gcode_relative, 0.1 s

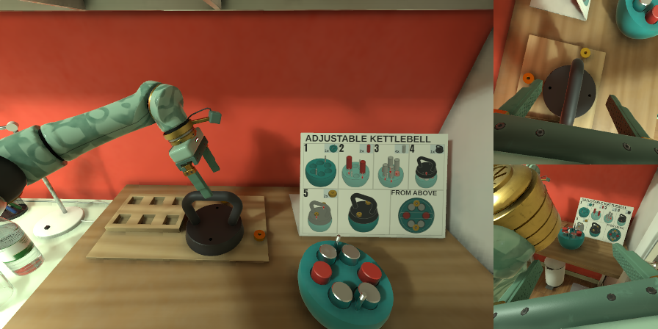R 108 -347 282, 80 57 -19, 59 -72 35, 110. L 557 277 197, 14 -40 -91, -94 -34 0, 100. Base. Head 22 31. Camera 191 33 501, 79 32 -52, 37 -93 0

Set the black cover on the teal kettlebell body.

T2 G91 G1 X-0.3 Y-0.1 Z-2.8 A0.0 B0.0 C0.2 S100.3
